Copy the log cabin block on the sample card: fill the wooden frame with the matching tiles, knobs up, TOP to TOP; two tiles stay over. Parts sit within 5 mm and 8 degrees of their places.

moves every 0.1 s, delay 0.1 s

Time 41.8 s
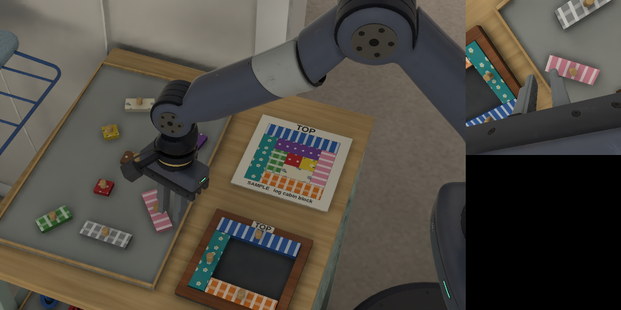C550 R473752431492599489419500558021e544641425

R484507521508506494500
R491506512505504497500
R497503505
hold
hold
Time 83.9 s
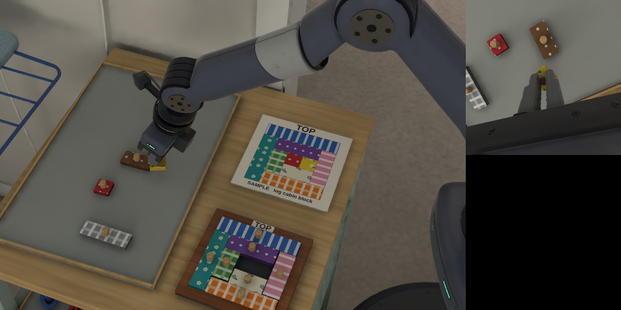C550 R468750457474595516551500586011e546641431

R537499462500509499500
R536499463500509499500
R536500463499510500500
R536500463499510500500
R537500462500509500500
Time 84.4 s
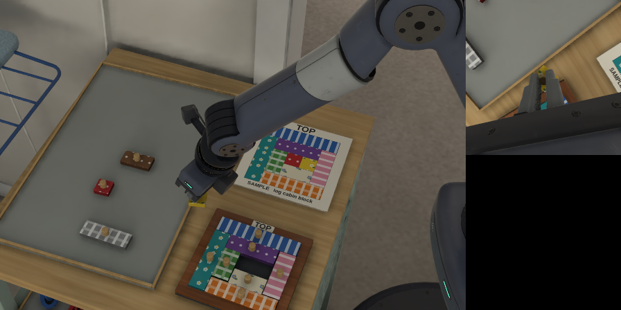C550 R487750436477595520566500575010e554630419

R536499462500509500500
R536499463499510499500
R534501465499510499500
R533503467499509500500
R528505472499507500500
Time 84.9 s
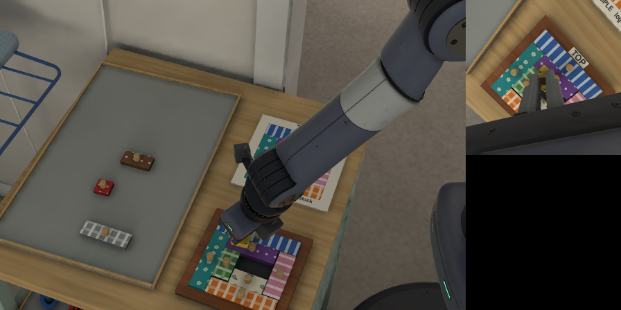C550 R506750416481595524578500562010e562624407

R520508479500505500500
R512507488500503500500
R506504495
hold
hold
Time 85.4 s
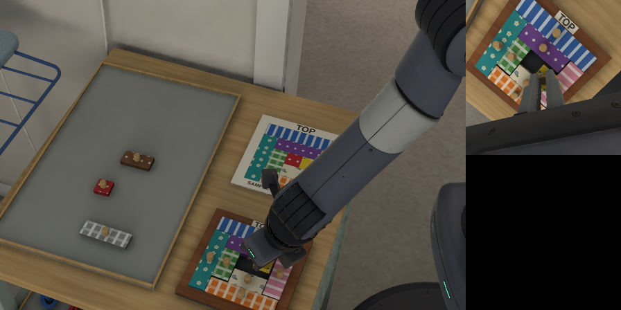C550 R514753407482595525582500557010e564623401

R500499501
R499502501500501499500
R498506502
R499509502500501499500
R500509501
R500508500
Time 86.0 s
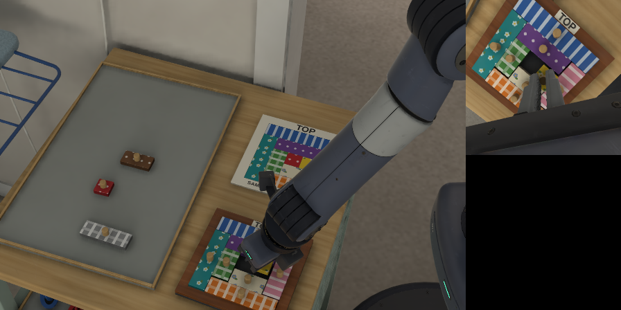C550 R513755408484595525583499556010e561625401

R500507500
R501506500
R503504500
R504503500
R502502500
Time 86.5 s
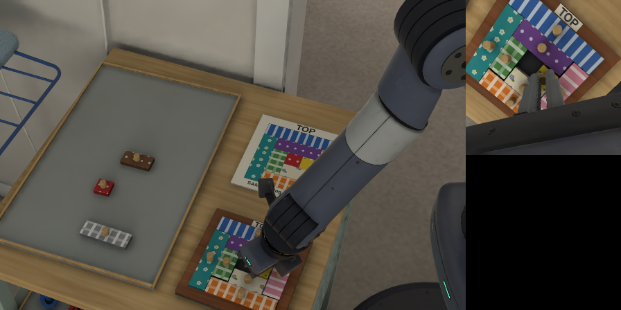C550 R513759408484595525583499556010e558627400

hold
hold
hold
R501500501500500500510
hold
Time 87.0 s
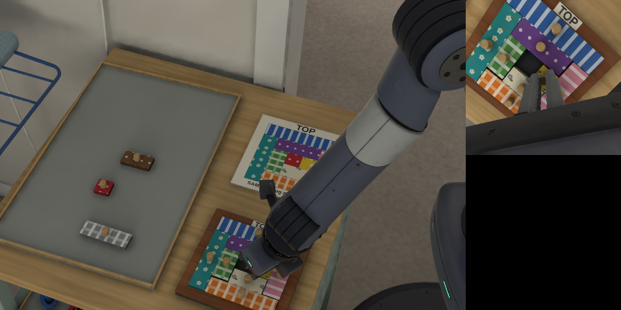C550 R514760408484595526583499556011e558628400

hold
hold
R501493500
R501483500
R496479503499499500500
R487483508499497499500
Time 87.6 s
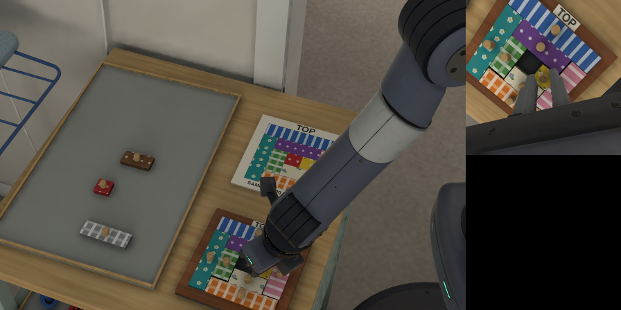C550 R514757408484595526583499556020e560626400

R477490515499494499500
R468497520498492499500
R462499524498491498500
R459499526498490498500
R457499527498489499500
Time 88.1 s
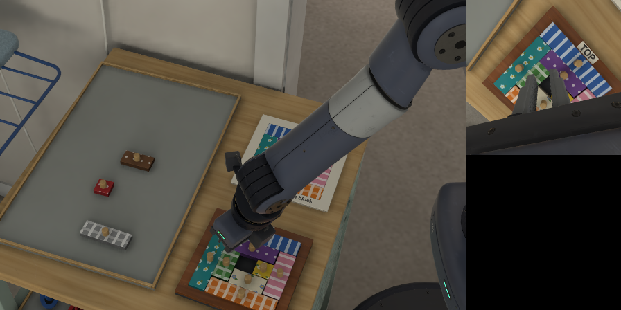C550 R500752416484597520576499565020e558627407

R456500528498489499500
R457500527498489498500
R457499527498489498500
R457499527499489498500
R457499527499489498500
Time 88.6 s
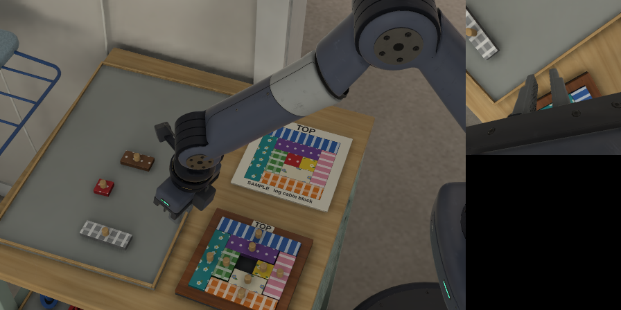C550 R476752431484598512561500579020e547637418

R458500526499490498500
R457500527498490498500
R459500526498490498500
R461501524499490499500
R466503520500492499500
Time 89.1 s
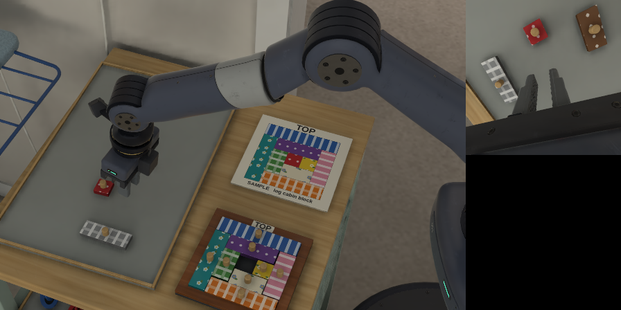C550 R453752445487599506544500590020e535657427

R475506515500494499500
R485506509500496500500
R494502504
hold
hold
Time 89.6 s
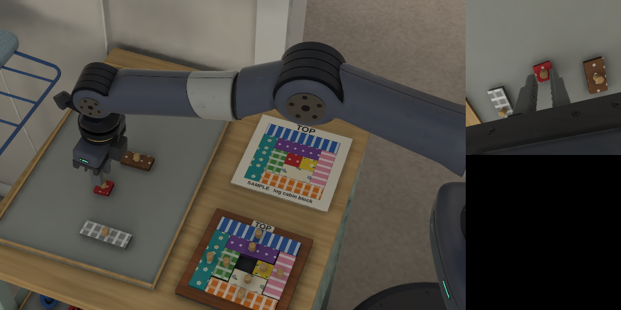C550 R441755452489599504534500594020e528677431

hold
R501507500
R501513500
R501514500
R501511500
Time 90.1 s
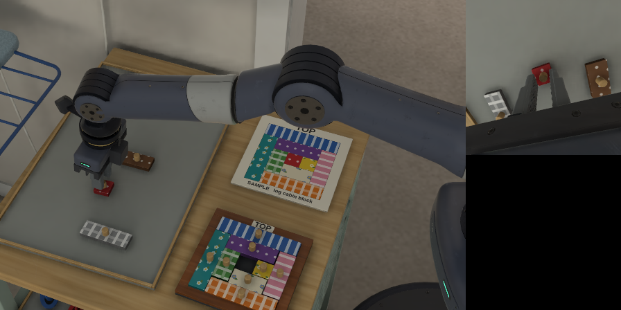C550 R441759452488599504535500594020e528678431

hold
R501501500
hold
hold
R501499500500500500480
hold
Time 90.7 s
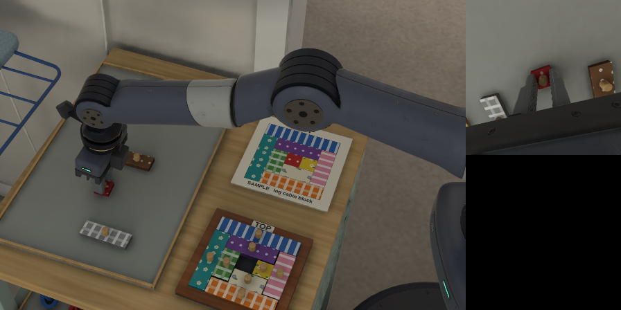C550 R441761452488599504535500594020e527680431

hold
hold
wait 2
R501492500
R501481500
R505474497
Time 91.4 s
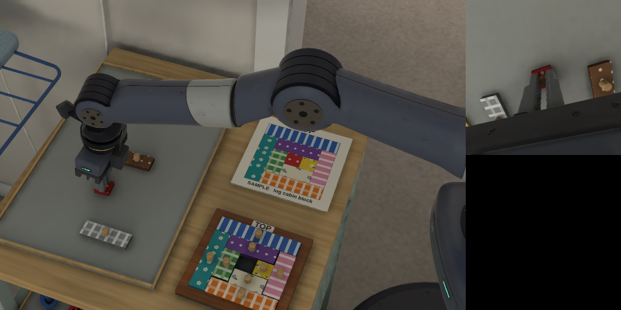C550 R441760452488599504535500594011e527679431

R514476491
R524483485500501500500
R535492479500502500500
R542497474499502500500
R546499472499502500500
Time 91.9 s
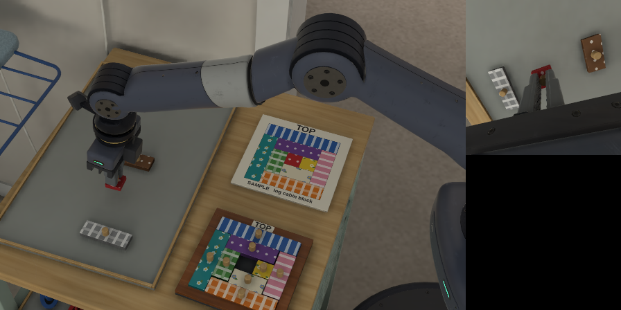C550 R450751446488599505536500593011e534659428

R547499472500502499500
R548499471500502499500
R546500471500502499500
R547500472500502499500
R547499471499502499500
